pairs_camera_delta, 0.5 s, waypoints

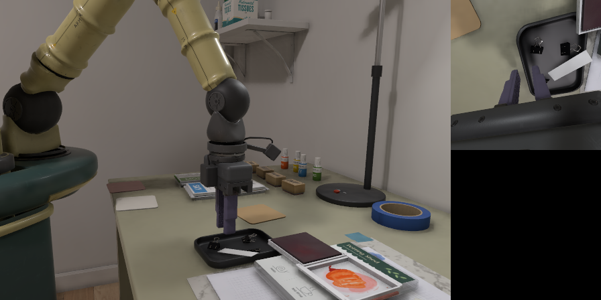R 1 135 660, -2 98 18, 41 17 -89, 22. Camera 285, 1 -98 -18

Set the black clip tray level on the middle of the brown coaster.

position x=-1 y=+14 z=+3 rotation rx=+0.0 ry=+0.0 rz=-0.1
